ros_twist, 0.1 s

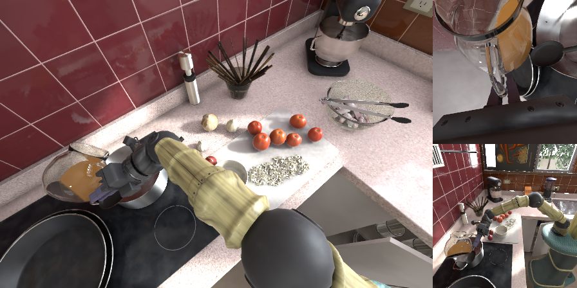R 708 309 1136, 25 87 -42, 11 -46 -88, 11. Camera 392 148 1602, 43 -29 -85, -64 -77 -6

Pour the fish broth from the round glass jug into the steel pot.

twist: {linear: {x: 0.009, y: 0.052, z: -0.017}, angular: {x: 0.46, y: 0.24, z: -0.06}}
gripper: {position: 0.000}
